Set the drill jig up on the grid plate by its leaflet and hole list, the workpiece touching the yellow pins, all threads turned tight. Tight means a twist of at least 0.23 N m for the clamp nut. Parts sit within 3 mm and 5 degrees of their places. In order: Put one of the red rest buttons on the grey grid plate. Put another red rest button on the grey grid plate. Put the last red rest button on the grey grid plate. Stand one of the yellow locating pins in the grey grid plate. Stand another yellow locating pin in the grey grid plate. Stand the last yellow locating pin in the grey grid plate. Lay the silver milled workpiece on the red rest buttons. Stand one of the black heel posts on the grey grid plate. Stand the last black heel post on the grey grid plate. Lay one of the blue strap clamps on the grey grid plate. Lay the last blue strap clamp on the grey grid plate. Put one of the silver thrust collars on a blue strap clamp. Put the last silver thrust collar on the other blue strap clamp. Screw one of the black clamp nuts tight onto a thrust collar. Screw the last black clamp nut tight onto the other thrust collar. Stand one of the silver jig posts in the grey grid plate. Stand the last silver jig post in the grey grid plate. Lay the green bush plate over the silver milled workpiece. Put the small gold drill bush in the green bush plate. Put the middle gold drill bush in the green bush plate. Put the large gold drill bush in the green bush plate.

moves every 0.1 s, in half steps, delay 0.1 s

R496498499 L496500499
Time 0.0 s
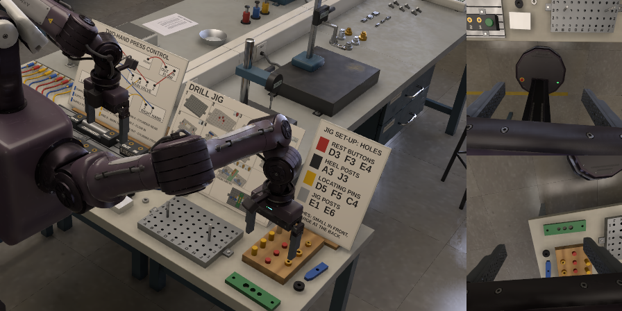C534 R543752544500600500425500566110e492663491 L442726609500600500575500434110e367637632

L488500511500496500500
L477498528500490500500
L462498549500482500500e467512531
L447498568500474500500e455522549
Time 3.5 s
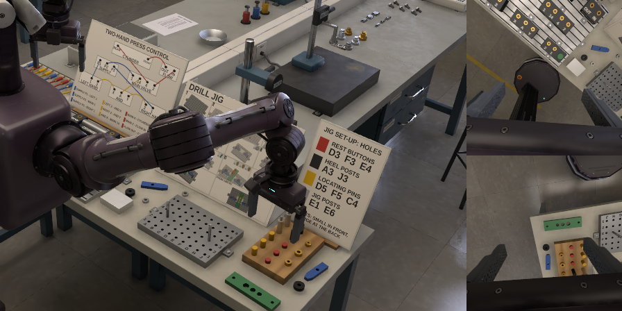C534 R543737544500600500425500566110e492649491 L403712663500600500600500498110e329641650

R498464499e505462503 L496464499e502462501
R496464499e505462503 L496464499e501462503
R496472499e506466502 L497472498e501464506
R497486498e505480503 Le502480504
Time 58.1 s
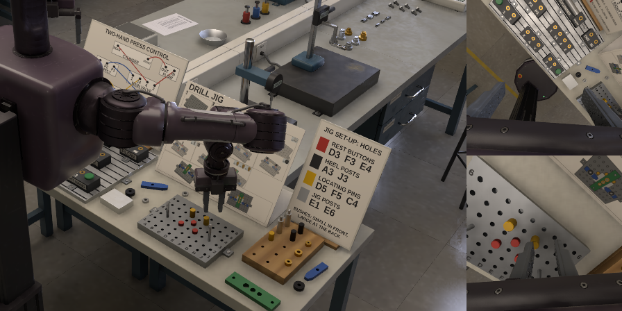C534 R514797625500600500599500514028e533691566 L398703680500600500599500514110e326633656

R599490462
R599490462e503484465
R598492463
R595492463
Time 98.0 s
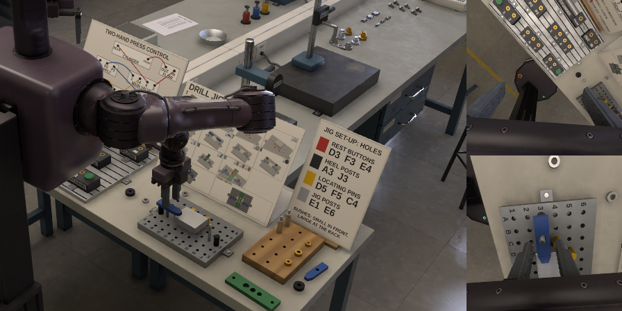C534 R483793628500600500560500580032e529689582 L398704680500600500599500514110e326633655

R605504456500544500500
R609512454500556500500e516496413
R609514454500562500500e510492419
R608512456500562500500
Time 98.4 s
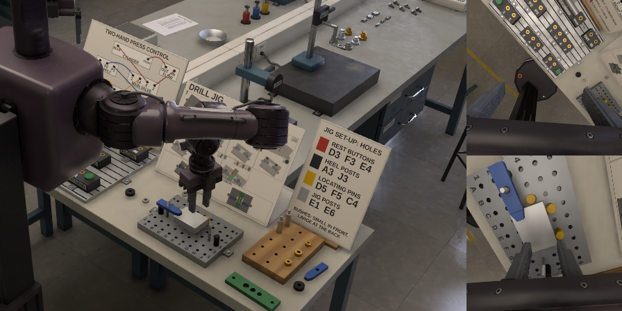C534 R508792618500600500586500551036e534686558 L398703680500600500599500514110e326633656

R606512457500562500500
R606512457500562497500
R606512457500562497500
R606512457501562499500
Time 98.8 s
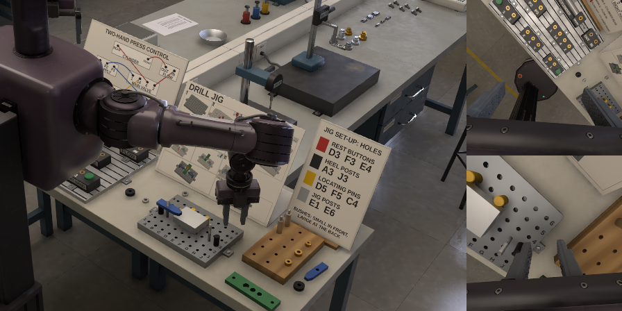C534 R532796609500600499600500506036e534687545 L398703680500600500599500514110e326633656

R606512457500562500500
R605512456500562500500
R605512456501562499500
R606510457500560497500e502502516
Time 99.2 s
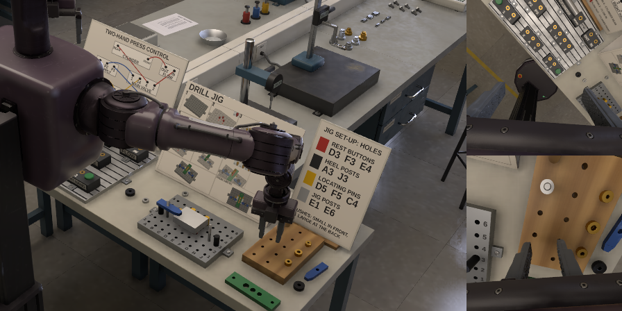C534 R556799599499600500591500458036e533688541 L398703680500600500599500514110e326633656

R602510459499552499500
R598508463500538500500
R577514468501522499500
R546520480500508497500
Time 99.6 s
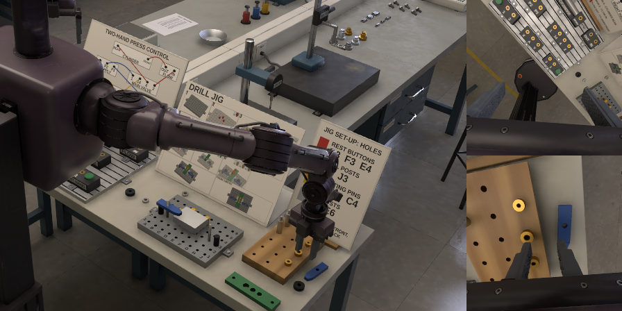C534 R579802590499600500571501429036e534691548 L398703680500600500599500514110e326633656

R521518489
R506508497
hold
hold
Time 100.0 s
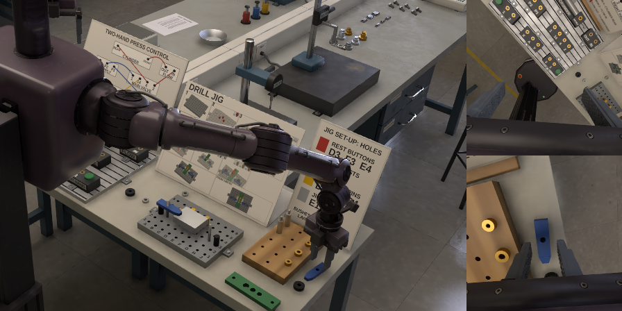C534 R584805588500600499569500428036e534693551 L398703680500600500599500514110e326633656

hold
hold
hold
R494496500
hold
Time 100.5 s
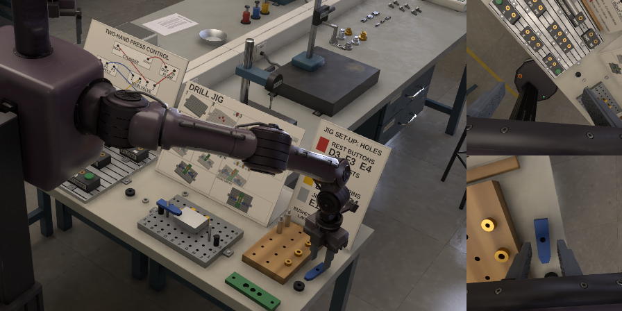C534 R584805588500600499569500428036e534693551 L398703680500600500599500514110e326633656

hold
R496498499
hold
R496500499
R497512500
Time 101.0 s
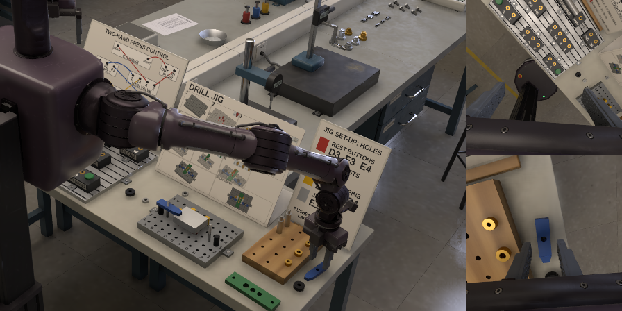C534 R583805588500600499569500428036e534693551 L398703680500600500599500514110e326633656

R497524500
R497528500
R497526500
R497518500
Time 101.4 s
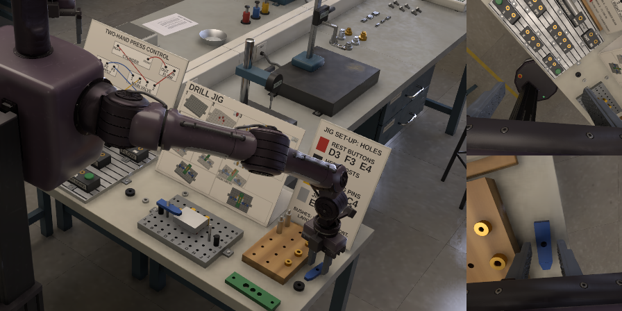C534 R583812588500600499569500428036e533697554 L398703680500600500599500514110e326633656

R496508499
R497502500
hold
hold
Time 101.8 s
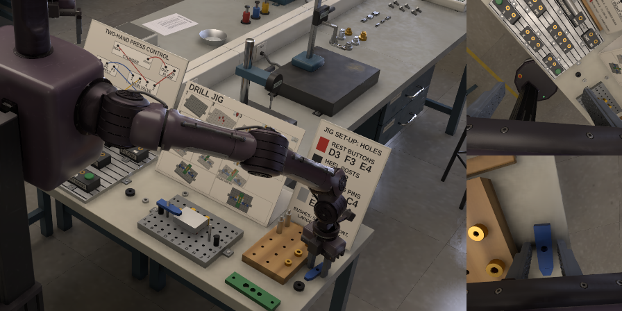C534 R583813588500600499569500428036e533698555 L398703680500600500599500514110e326633656

R496496499500498500475
hold
hold
hold
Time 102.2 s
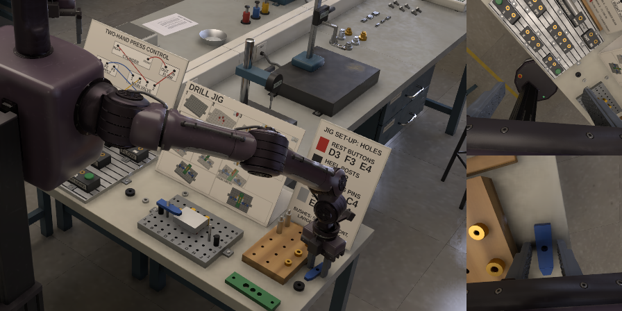C534 R583813588500600499570500429022e533698555 L398703680500600500599500514110e326633656

hold
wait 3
R497490500
R496478499
R487452502
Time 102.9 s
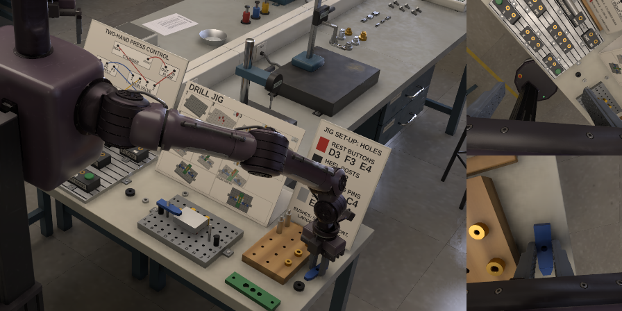C534 R583813588500600499570500429022e533697554 L398703680500600500599500514110e326633656

R473430505500506500500
R445430512500522500500
R417444518500540500500
R399462523500556500500
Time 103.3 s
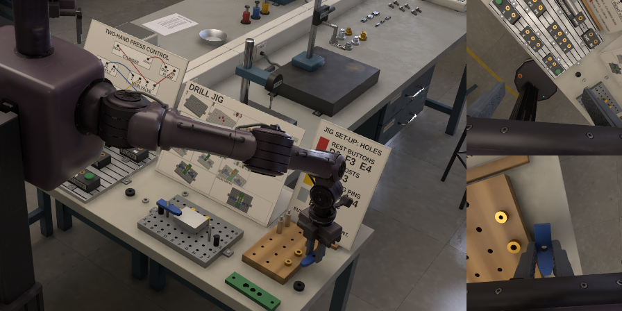C534 R577800590500600500564500423022e534690544 L398703680500600500599500514110e326633656

R393476526500566500500
R393482526500568500500
R393484526501570501500
R392484525501570501500e502496504
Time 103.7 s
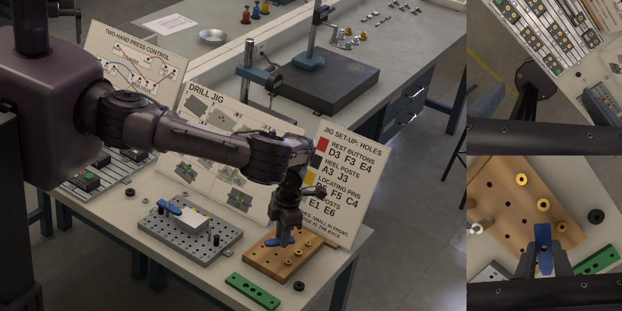C534 R555794596501600499522499403022e532688535 L398703680500600500599500514110e326633656

R390482523500570503500
R390482526501570501500
R392484525500568500500
R397484524499558501500
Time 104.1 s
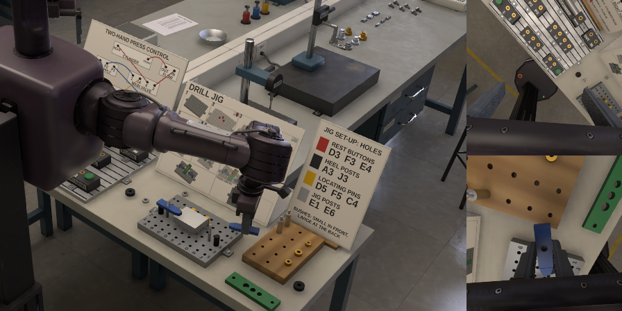C534 R531791602500600500469500405022e532688536 L398703680500600500599500514110e327633656

R409488521499542501500
R433500516500522500500
R462512508
R482512502
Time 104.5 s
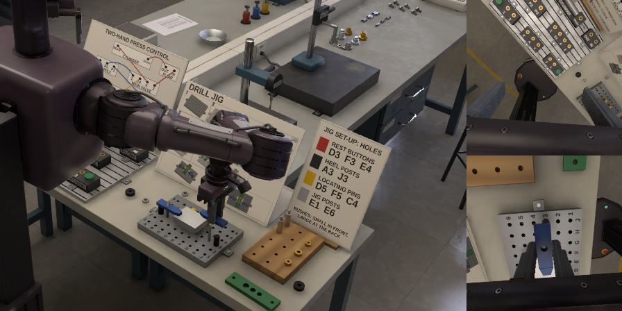C534 R511790607500600499440500420022e534691544 L398703680500600500599500514110e327633656

hold
hold
hold
R500502500500502500500
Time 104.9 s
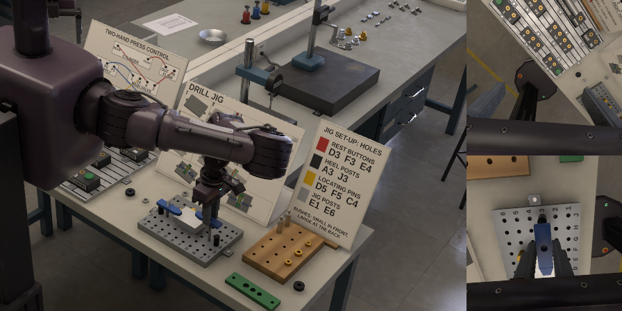C534 R510791607500600499440500420022e534691545 L398703680500600500599500514110e326633656

R501506499
R500508497
R499508499
R499508499
